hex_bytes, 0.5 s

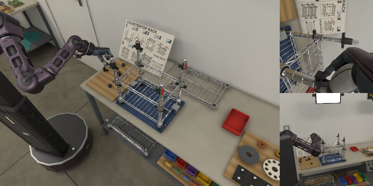R -186 611 719, 55 69 -47, 60 7 80, 3, tips 16 27 105, 14 49 106, 5 37 53, -8 36 47, -18 35 43. Base. Camera 934, -5 76 64, 100 6 0

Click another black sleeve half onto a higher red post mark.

8B181E7657738068BFFEB7FA7F18058018158048017FF80D8017FE8107FC80080D7FD7FB7FA
